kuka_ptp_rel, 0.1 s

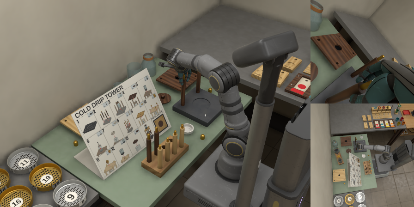R joints -12 14 -32 100 -32 56 81, 456 -211 172, 0 0 -100, 11 -99 0, 23, tips 13 21 104, 21 57 105, 5 56 105. Torso joints 436. Base. Camera -352 1017 1237, 48 -61 -63, -79 -62 -1

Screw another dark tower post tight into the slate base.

PTP_REL {A1 2.31, A2 -2.08, A3 0.51, A4 2.14, A5 4.49, A6 -5.45, A7 -12.78}
GRIP(24.7)
